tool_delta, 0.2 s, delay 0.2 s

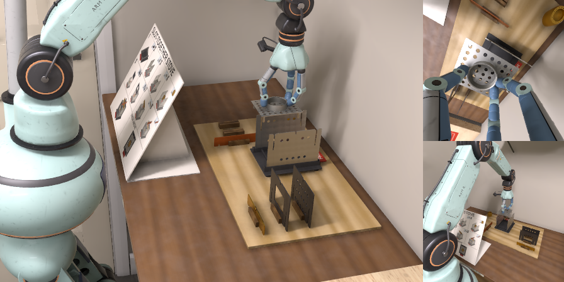R 196 677 1353, 0 100 -1, 97 0 23, 37, tips 0 -57 149, 9 8 147, -9 7 147. Base. Camera 1697, 1 51 86, 100 -1 0

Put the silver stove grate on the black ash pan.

R508498526501501501485t500509500i498495498m502494498
